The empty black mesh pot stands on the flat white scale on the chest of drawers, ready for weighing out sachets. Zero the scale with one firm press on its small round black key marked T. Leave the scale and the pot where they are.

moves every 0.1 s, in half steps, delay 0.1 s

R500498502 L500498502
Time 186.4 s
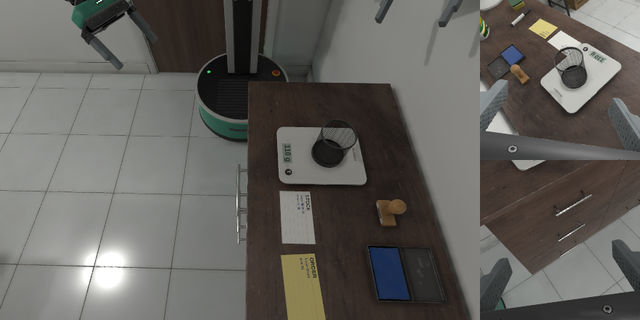C563 R440606378561568458451490413110e397597490 L585583373458556429438540568110e594603489

R500500502 L500502502
R500510502e501510496 L500510502e500510498
R500522502e501524496 L500520502e501524496
R500532502e501536496 L500530502e501536496
R500540502e503542496 L500540502e498542498
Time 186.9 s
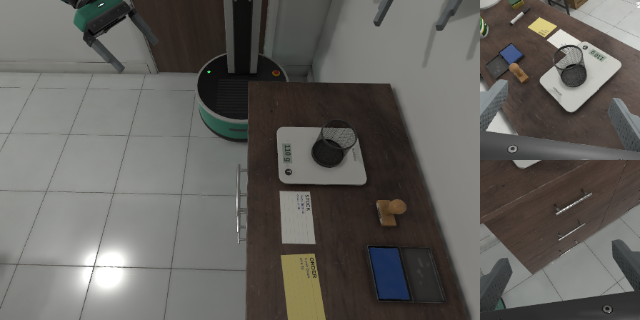C563 R440609378561568458451490413110e397599490 L585586373458556429438540568110e594605489

R500548502e504544499 L500550502e498544502
R502552502e504544501 L500552502e497544504
R502544502e502542498 L500544502e498542500
R500542502e500542498 L500542502e498542498
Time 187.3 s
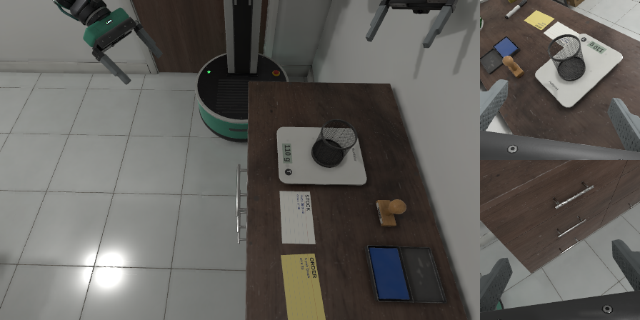C563 R440619378561568458451490413110e397608491 L585596373458556429438540568110e594615490

R500540502e501542496 L502542502e498542498
R500538502e501542496 L502538502e501542496
R500538502e501542496 L500538502e501542496
R500540502e501542496 L500540502e500542498
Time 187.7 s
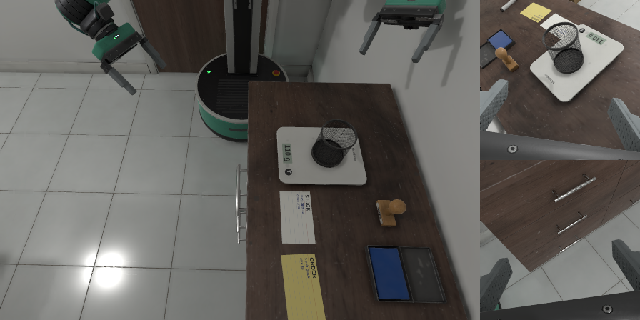C563 R440628378561568458451490413110e397617491 L585605373458556429438540568110e594624490

R500540502e501542496 L500540502e500542498
R500540502e501542496 L500540502e500542498
R500540502e501542496 L500540502e498542498
R500540502e503542496 L500540502e498542498
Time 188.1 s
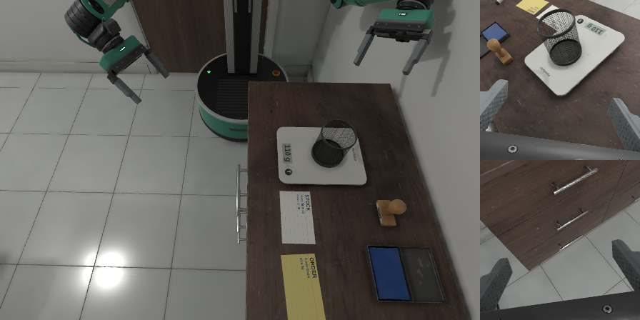C563 R440637378561568458451490413110e397626491 L585614373458556429438540568110e594632490

R500540502e503542496 L500538502e500542498
R502540502e501542496 L500540502e500542498
R502542502e500542498 L502542502e500544498
R500540502e501542496 L502540502e498542498
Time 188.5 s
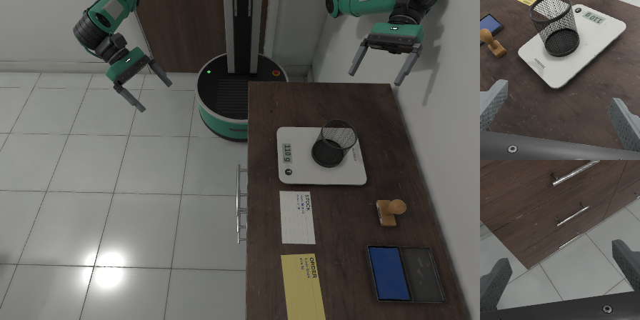C563 R440646378561568458451490413110e397635491 L585623373458556429438540568110e594641490

R500538502e501542496 L500538502e500542498
R500534502e501542494 L500534502e501542494
R500526502e499538494 L500526502e503538492
R500512500e499522494 L500512502e501522494
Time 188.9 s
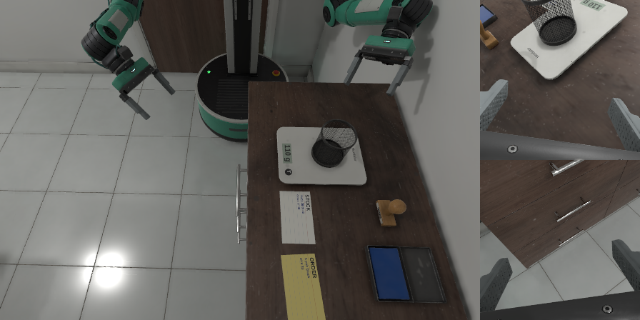C563 R440655379561568458451490413110e397644491 L585631373458556429438540568110e594650490

L500502502
hold
hold
hold
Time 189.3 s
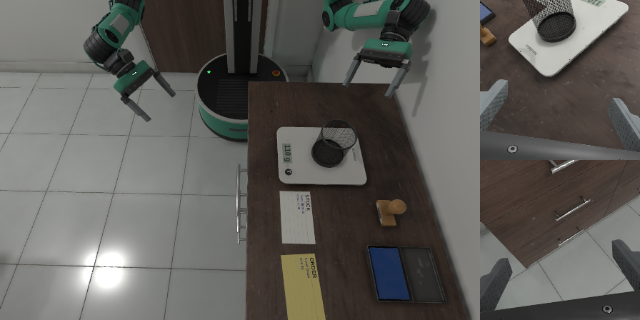C563 R440656378561568458451490413110e397646490 L585633373458556429438540568110e594653489

hold
R513494494500502500482
R530484486500504500464
R555470471502508498500
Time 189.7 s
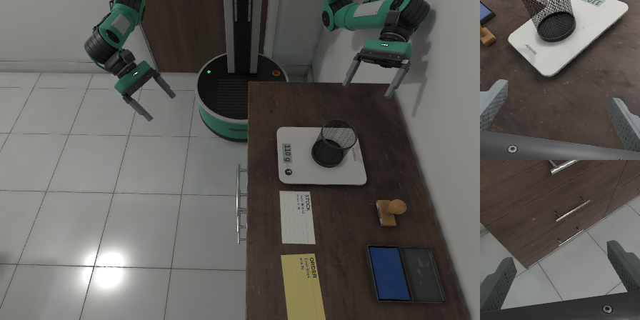C563 R441656377560568458450490414089e397646490 L585633373458556429438540568110e594653489

R574460460502510498477
R585456454502510498500
R585460456502510498482
R585460456502512498500
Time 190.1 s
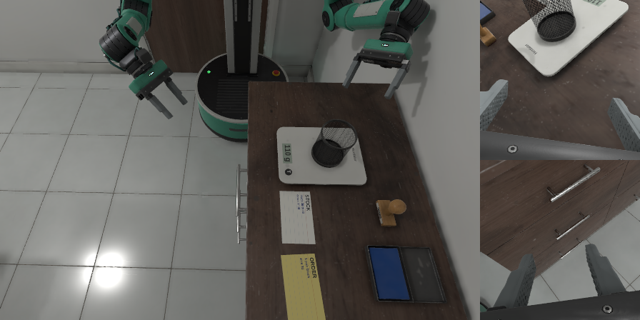C563 R457648369558568455445493417045e406646480 L585633373458556429438540568110e594653489

R587462456502512498482
R587464454502512498500
R589468454502512498481
R587470454502512498500
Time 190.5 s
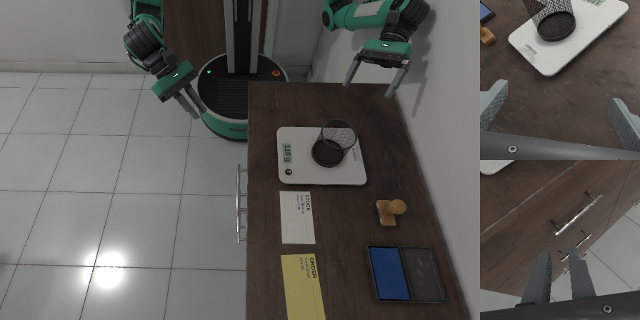C563 R475641358555568452438495422008e419644467 L585633373458556429438540568110e594653489

R587472454500512500500e566474447
R588474452500512500500e566470449
R588478452502512498500e570466451
R588484450502512498500e588466460
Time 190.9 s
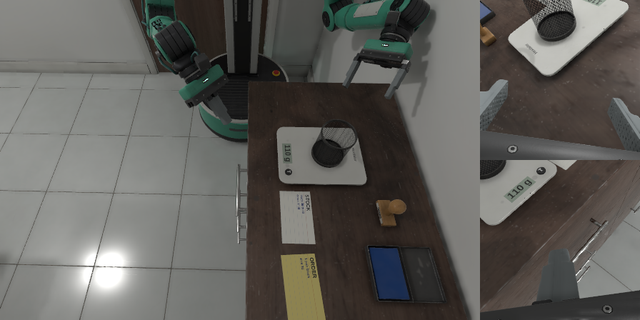C563 R494636348551569448431496428000e434639456 L585633373458556429438540568110e594653489

R588490448502512498500e602464466
R588496448500512498500e592458467
R584504447500512498500
R570512451502510498500
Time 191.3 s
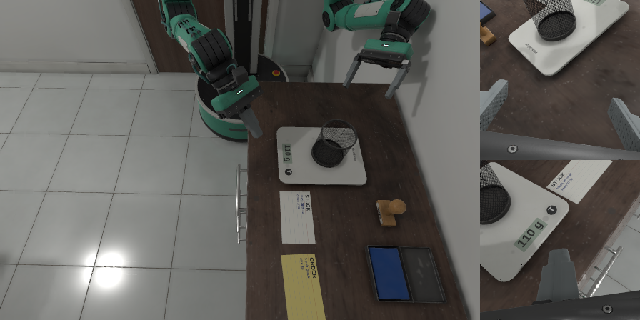C563 R513634337547569445425498433000e452631448 L585633373458556429438540568110e594653489

R554518459502508498500
R536516471500506498500
R521512483
R507504493500504500500
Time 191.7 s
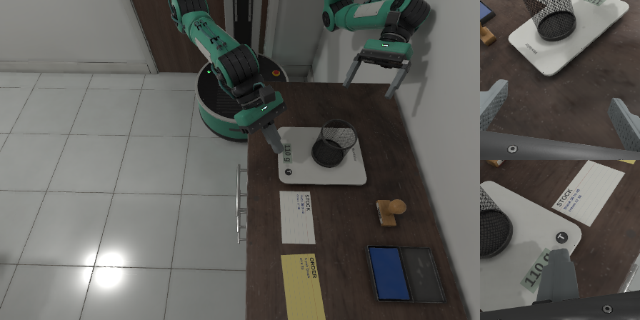C563 R524638329545570444422500437000e463622443 L585633373458556429438540568110e594653489

R498502500500502500500
R498500502
hold
R500498500
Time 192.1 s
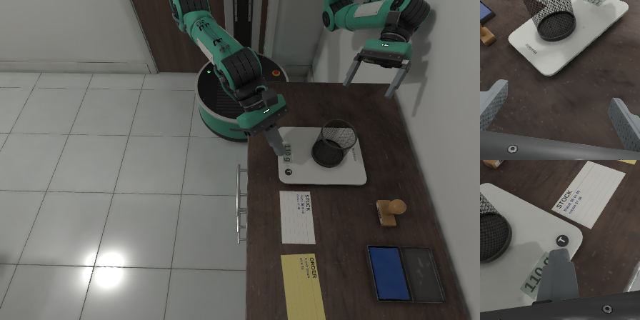C563 R525639328545570444422500438000e464621443 L585633373458556429438540568110e594653489

R505504491
R513508480
R523516469
R527522463
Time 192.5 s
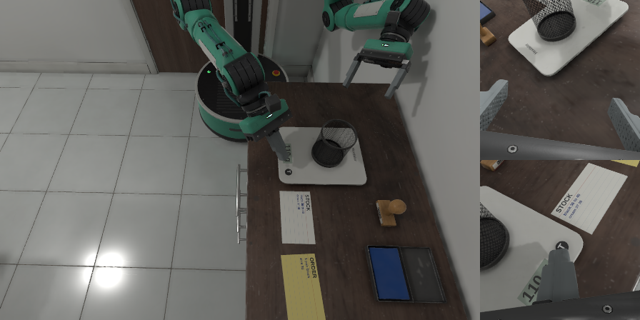C563 R527640325545570444422500438000e465619441 L585633373458556429438540568110e594653489

R518526472
R508524487
R501520496
R498514502
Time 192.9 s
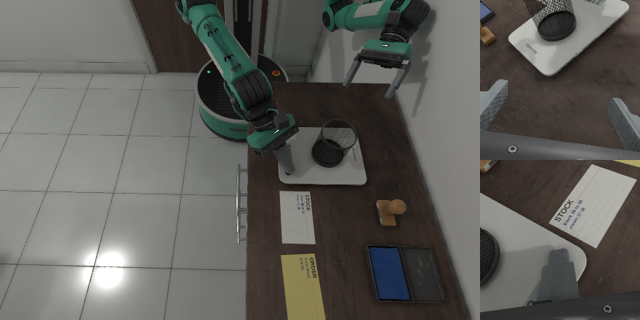C563 R531646319545570444422500438000e469610437 L585633373458556429438540568110e594653489

R497510504
R497514506
hold
hold
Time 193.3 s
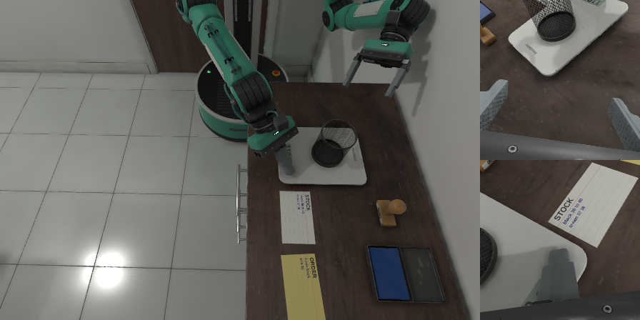C563 R531647319545569443422500438000e470610437 L585633373458556429438540568110e594653489

R495512503
hold
R495510503
R495496505
R493478509502500500511
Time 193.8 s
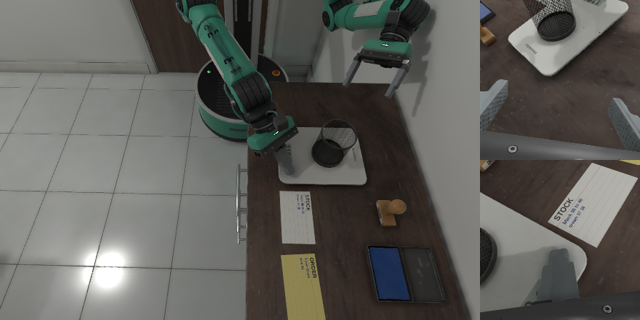C563 R531647319545569443422500438000e470610437 L585633373458556429438540568110e594653489

R487446518e483516504
R477420531500500500539e475526509
R465412546e470536514
R458420555500500500540
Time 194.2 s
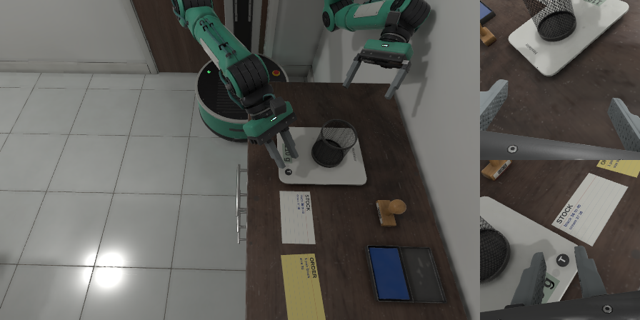C563 R528636323545569443422500438043e467614438 L585633373458556429438540568110e594653489

R453428562500500500539
R451434564500500500540
R453446558
R461458547
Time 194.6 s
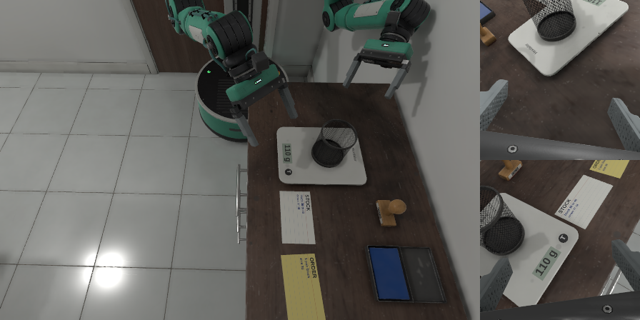C563 R518621336545569443421500438110e460623443 L585633373458556429438540568110e594653489

R473472535
R482480524
R490490513
hold
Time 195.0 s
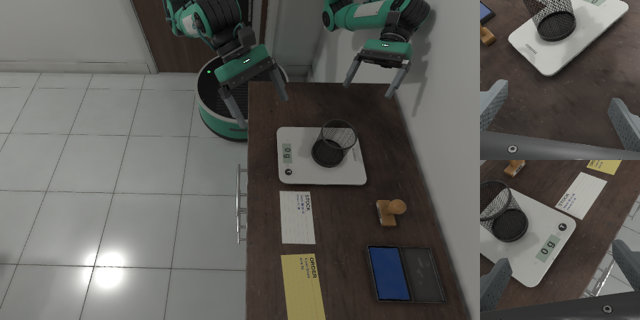C563 R513616342545569443421500438110e457627446 L585633373458556429438540568110e594653489

hold
hold
R497498504
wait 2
R498498502
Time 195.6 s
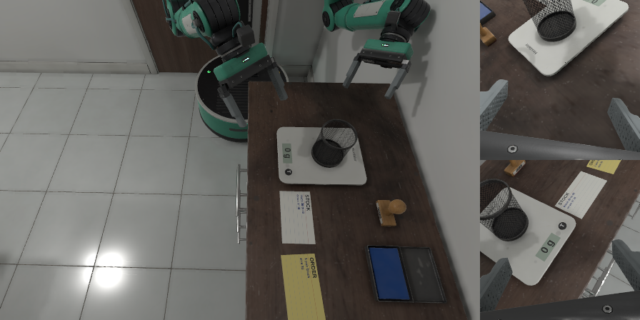C563 R513616342545569443421500438110e457628446 L585633373458556429438540568110e594653489

hold
hold
hold
hold
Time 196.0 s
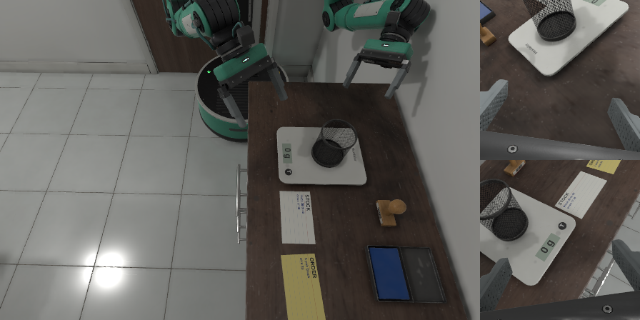C563 R513616342545569443421500438110e457628446 L585633373458556429438540568110e594653489

hold
hold
hold
hold
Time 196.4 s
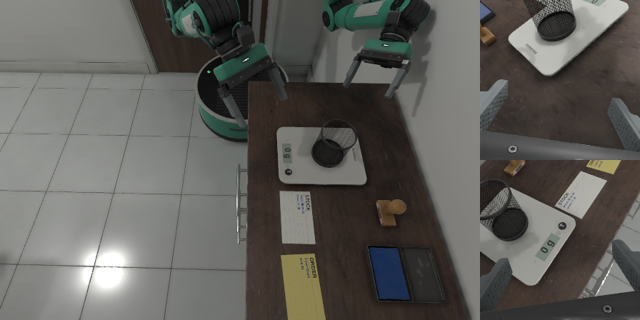C563 R513616342545569443421500438110e457628446 L585633373458556429438540568110e594653489

done
